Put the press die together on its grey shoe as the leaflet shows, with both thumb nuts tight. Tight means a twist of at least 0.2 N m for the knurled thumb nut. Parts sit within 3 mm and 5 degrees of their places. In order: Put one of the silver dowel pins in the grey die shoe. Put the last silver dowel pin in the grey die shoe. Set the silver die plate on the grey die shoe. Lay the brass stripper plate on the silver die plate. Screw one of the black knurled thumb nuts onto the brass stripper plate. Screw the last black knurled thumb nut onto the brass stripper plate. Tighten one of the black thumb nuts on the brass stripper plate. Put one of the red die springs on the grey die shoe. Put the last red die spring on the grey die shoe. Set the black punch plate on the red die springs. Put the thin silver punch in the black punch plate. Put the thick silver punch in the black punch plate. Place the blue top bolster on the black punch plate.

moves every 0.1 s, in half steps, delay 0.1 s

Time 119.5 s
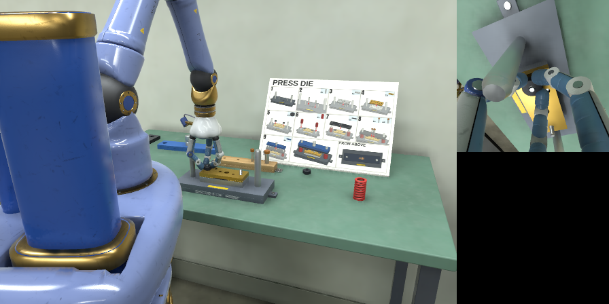C520 R482601500499600499596501529015t500484645i513499644m496517643e462466469

R503496495500530500500t502529480i463500476m514457472
R503496495500526500500t502529481i463501476m514456472
R503496495500514500500t502529481i463503476m511456473
Rt500527482i467489472m513474482
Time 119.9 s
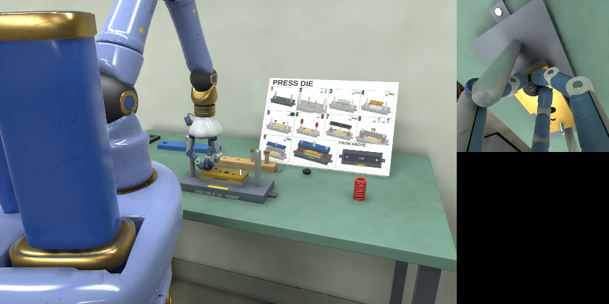C520 R482601501499600499599501513013t500485645i513499644m504516638e461466470

Rt500525484i471493478m512484487
R504500498500500500500i472494480
R503500499m513486486
Rt500527482i471494477m514485484
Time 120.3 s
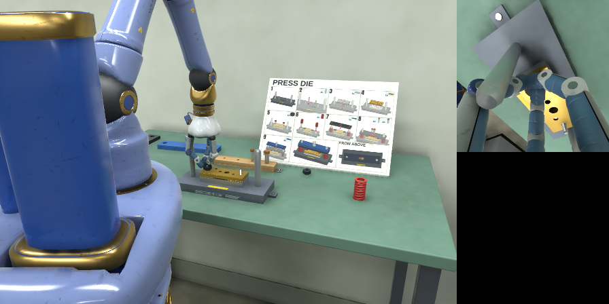C520 R481600501498600500599502510002t500489644i507494640m505504637e460466470

Rt500527482i470493477m515484484
hold
R501500498500500500500t500527481i469493476m515484483
hold
R503500499m514484482
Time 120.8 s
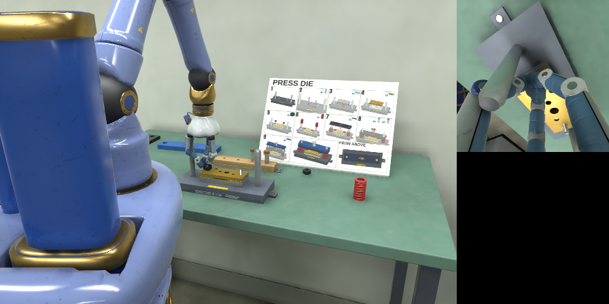C520 R480600501498600500599502510002t500490644i508494641m506504637e460466470

Rt500525481i470494475
R500500500500500500500m513485482
Rt500524481i471495475m512485482
Rt500523482
Ri472495477m511485483
R504498498500496500500t500521483i473494477m511487483
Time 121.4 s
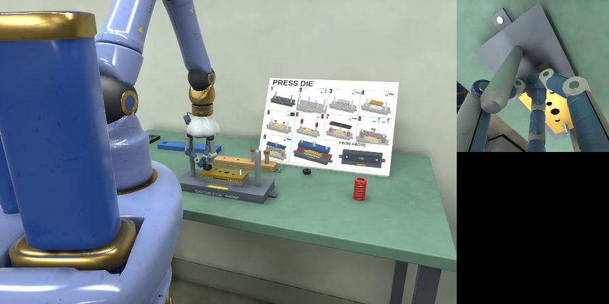C520 R480600501498600500600502509001t500492643i508495640m506505636e460466470

R512500494499486497500t500512490i482499486m503492491
R517500490498476496500t500494499i501510500m485502504
R514500490498470496500t500481503i518519507m471510510
R510502492498466499500t500481504i520521509m472511511
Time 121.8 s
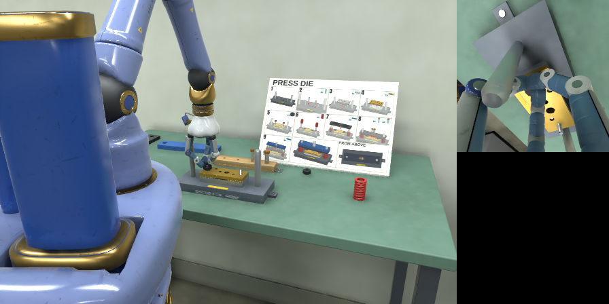C520 R481600501500600499598501521004t500487642i510495638m500505636e460465470

R508502496500450500500t500486504i517522509m474511511
R503506499499430502500t500497502i505509503m479508509
R501506498499422502500i499502501m480509510
R501506498501418503500t500503500i496498500m480510511
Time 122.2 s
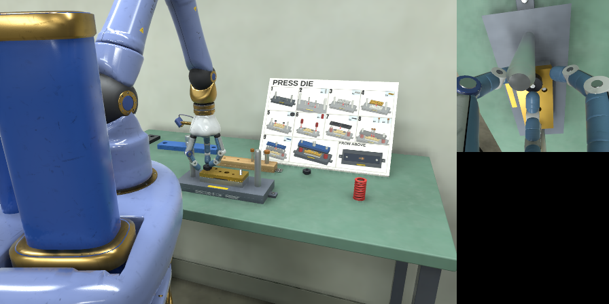C520 R482599500500600498578501563034t500471647i526517647m486507640e463465467

R503508499501418503500m480512511
R503510499500424500500m479514510
R502512501500450500500t500501499i498498499m479516510
Rt500501500m477517511
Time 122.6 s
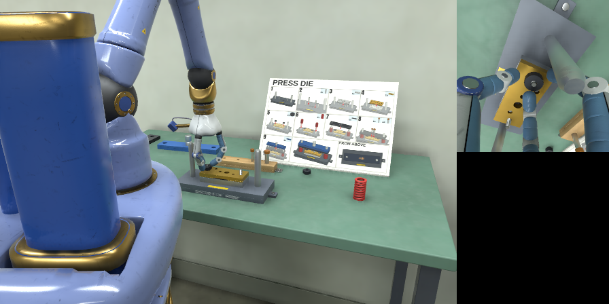C520 R482599499501600499539500592031t500474647i523514647m483504642e465465465

Rt500501500m476519511
Rt500501500i499499500m476520510
R503514502t500498500i502501500m472523508
R503510502t500496500i504502500m469526507
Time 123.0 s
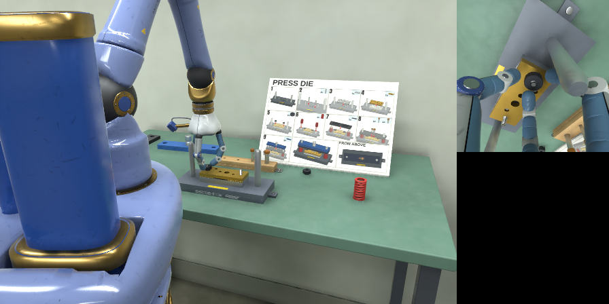C520 R482598499502600499537500593030t500474647i522513646m483503643e465465465

R503504502t500496500m467528507
R505498503m466529506
R500490500m505499498
R498490499m518488496
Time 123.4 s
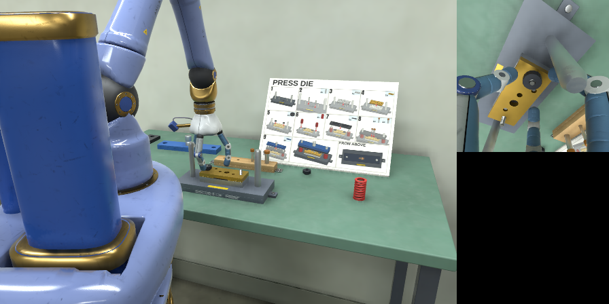C520 R483598500501600499537501593061t500470647i526515646m452530651e465465464

Rm519487496
R502504501m511492497
R500512500
R500514500
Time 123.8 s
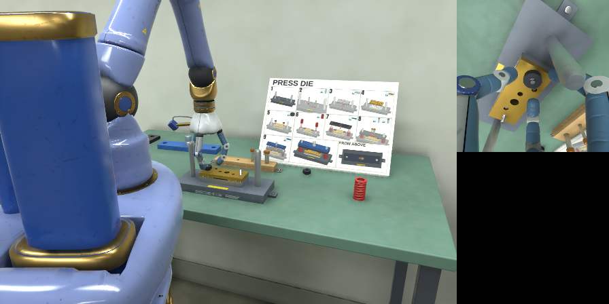C520 R483598500501600499537501593045t500470647i526515646m473516647e465464464

R500512500
R500508500
hold
hold
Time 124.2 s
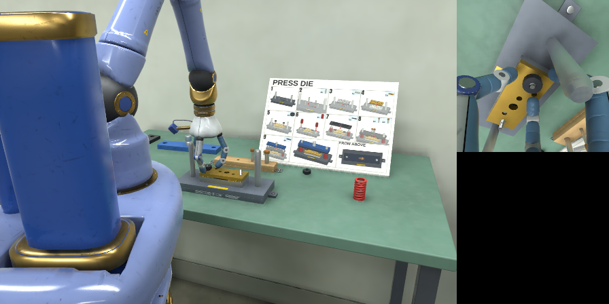C520 R482600500501600499537501593044t500470647i526515646m474515646e466466466

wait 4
R501502498
hold
hold
hold
R497498501t500505500i496498500m504498500
R497498501499498502500
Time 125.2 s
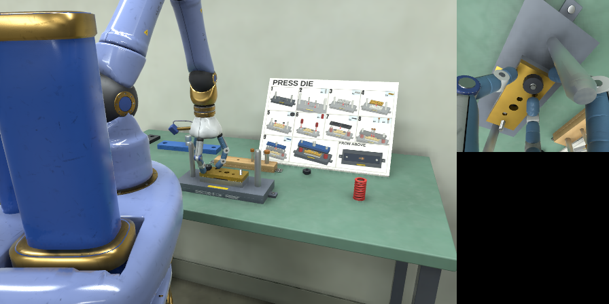C520 R483601500501600499537501593043t500470647i526515646m474515646e467466466

Rt500505500i496498500m504498500
Rt500505500i496498500m504498500
Rt500505500i496498500m504498500
Rt500505500i496497500m504497500
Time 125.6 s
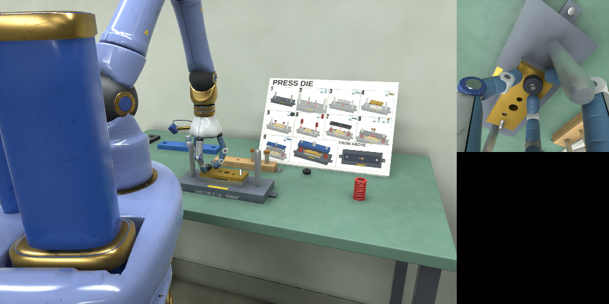C520 R482601500500600498536502593031t500478647i521513646m479512646e467466466

Rt500505500i496497500m504497500
Rt500505500i496497500m504497500
Rt500503500i496498500m504498500
Rt500501500i499500500m501499500
Rt500513494i485491492m515491492
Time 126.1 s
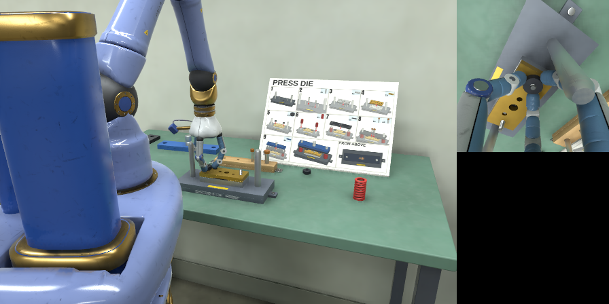C520 R482600500500600498536502593022t500482647i517510647m483510647e467466466

Rt500524486i472484480m529483479
Rt500532478i464479468m537478467
Rt500529481i467481473m534480472
R502498501502504501500t500522487i473486481m527483480
R502498501502526501500t500524485i470489480m530480477
